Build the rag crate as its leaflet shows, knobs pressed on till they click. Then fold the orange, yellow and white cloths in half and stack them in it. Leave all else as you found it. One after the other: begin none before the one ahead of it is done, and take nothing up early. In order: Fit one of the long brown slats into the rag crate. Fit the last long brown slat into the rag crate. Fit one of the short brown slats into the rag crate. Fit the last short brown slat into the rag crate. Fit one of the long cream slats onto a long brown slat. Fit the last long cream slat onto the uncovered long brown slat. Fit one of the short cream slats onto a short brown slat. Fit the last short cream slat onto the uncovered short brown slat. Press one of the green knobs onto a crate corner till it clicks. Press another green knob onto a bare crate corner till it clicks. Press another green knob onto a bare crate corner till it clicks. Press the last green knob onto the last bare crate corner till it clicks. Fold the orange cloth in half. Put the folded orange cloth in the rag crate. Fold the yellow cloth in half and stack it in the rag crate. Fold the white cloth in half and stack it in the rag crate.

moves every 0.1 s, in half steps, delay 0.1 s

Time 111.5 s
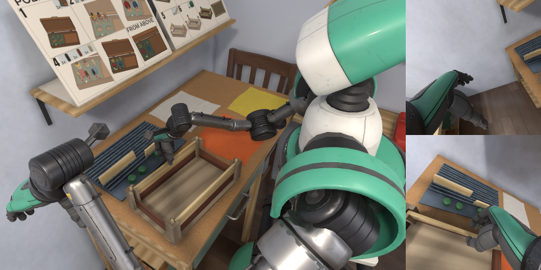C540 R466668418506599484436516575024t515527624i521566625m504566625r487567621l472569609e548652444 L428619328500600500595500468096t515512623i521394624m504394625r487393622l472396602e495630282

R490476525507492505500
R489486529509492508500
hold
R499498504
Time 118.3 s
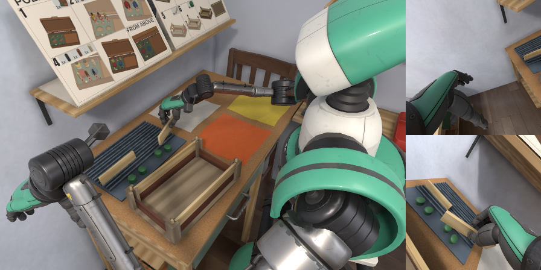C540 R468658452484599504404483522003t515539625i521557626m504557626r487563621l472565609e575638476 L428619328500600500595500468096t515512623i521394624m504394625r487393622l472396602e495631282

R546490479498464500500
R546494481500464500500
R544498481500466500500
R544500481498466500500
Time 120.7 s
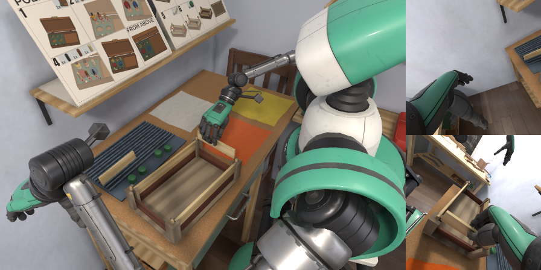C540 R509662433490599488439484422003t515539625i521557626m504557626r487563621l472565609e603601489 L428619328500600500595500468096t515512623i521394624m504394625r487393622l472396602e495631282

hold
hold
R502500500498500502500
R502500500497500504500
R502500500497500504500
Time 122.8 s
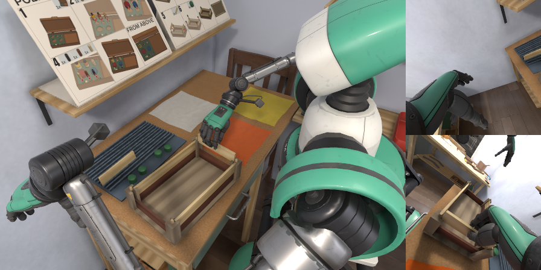C540 R509666432488598486440481422003t515539625i521557626m504557626r487563621l472565609e603602489 L428619328500600500595500468096t515512623i521394624m504394625r487393622l472396602e495631282

R500516500
R500516500
R500516500
R500516500
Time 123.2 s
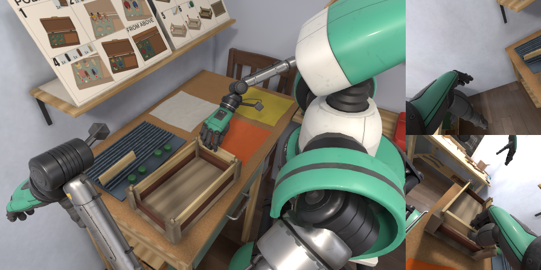C540 R509670433488598486440481422003t515539625i521557626m504557626r487563621l472565609e603606489 L428619328500600500595500468096t515512623i521394624m504394625r487393622l472396602e495631282

R500514500
R500512500
R500510500
R502508500
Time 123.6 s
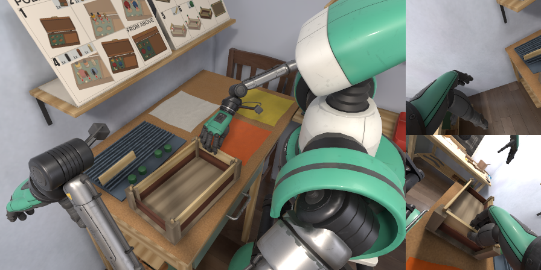C540 R509672433488598486440481422003t515539625i521557626m504557626r487563621l472565609e603609488 L428619328500600500595500468096t515512623i521394624m504394625r487393622l472396602e495631282

R502506500
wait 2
R500500500
hold
Rt499502499i500494498m500500499
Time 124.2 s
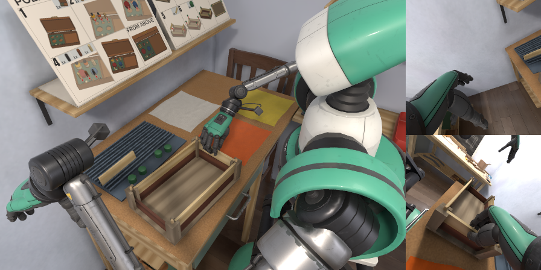C540 R509673433488598486440481422003t515539625i521557626m504557626r487563621l472565609e603609488 L428619328500600500595500468096t515512623i521394624m504394625r487393622l472396602e495631282

Rt500501500i500498500m500499500
Rt500500499i500501500m500501500r500501500l500501500
Rt500500499i500502500m500501500r500502500l500502500
Rt500499500i500502500m500502500r500503500l500503500
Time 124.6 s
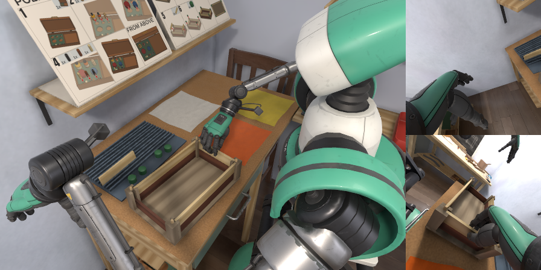C540 R509673433488598486440481422007t515537624i521558627m504559626r487564621l472566609e603609488 L428619328500600500595500468096t515512623i521394624m504394625r487393622l472396602e495631282

Rt500498500i500503500m500503500r500503500l500503500
Rt500495500i500505499m500505500r500505500l500505500
Rt500491500i500508499m500508500r500508500l500508500
Rt500493500i500505499m500505500r500506500l500506500
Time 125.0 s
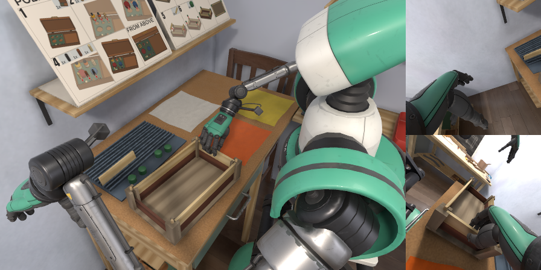C540 R509673433488598486440481422017t515532624i521564626m504564626r487569621l472572609e603609488 L428619328500600500595500468096t515512623i521394624m504394625r487393622l472396602e495631282

Rr500502500l500502500
Rr500497500l500498500
Rr500496500l500496500
Rr500495500l500495500
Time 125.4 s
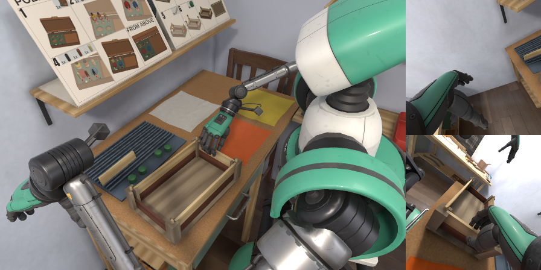C540 R509673433488598486440481422023t515528624i521566625m504566626r487570621l472572609e603609488 L428619328500600500595500468096t515512623i521394624m504394625r487393622l472396602e495631282

hold
hold
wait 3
R500492498
R500484498
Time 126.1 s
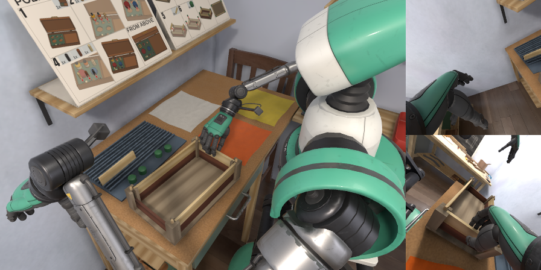C540 R509673433488598486440481422023t515528624i521566625m504566626r487566621l472569609e603609488 L428619328500600500595500468096t515512623i521394624m504394625r487393622l472396602e495631282

R500474500
R500468502
R498462500
R494462497
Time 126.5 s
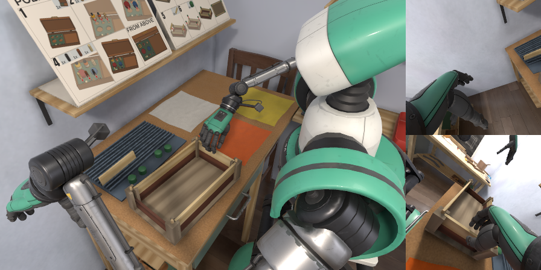C540 R509668433488598486440481422023t515528624i521566625m504566626r487566621l472569609e603603489 L428619328500600500595500468096t515512623i521394624m504394625r487393622l472396602e495631282

R484468497500508500500
R472476496500516500500
R461488492500524498500
R451496488500528498500
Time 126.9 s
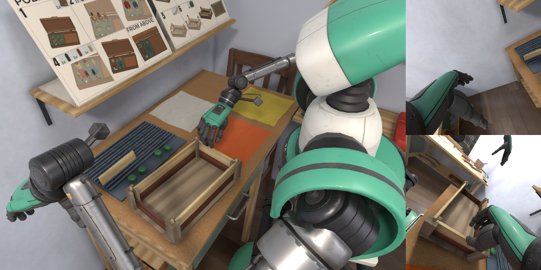C540 R505662432487598487435481427023t515528624i521566625m504566626r487566621l472569609e602609489 L428619328500600500595500468096t515512623i521394624m504394625r487393622l472396602e495631282

R443500489500532500500
R437500488500534502500
R435500486500536500500
R433500485500536500500
